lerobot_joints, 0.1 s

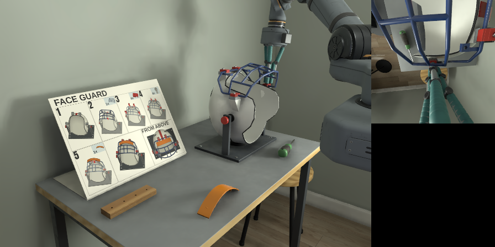R joints 42 0 50 55 -22 94 159, 537 -385 249, 1 12 -99, 77 64 9, 8. Torso joints 754. Camera -15 760 472, 62 -72 -31, -76 -65 0
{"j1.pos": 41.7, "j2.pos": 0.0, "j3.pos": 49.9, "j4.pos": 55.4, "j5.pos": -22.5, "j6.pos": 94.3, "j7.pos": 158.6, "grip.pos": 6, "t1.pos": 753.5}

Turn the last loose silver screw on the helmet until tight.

{"j1.pos": 41.7, "j2.pos": -0.1, "j3.pos": 50.2, "j4.pos": 54.7, "j5.pos": -22.7, "j6.pos": 94.8, "j7.pos": 158.0, "grip.pos": 18, "t1.pos": 753.6}
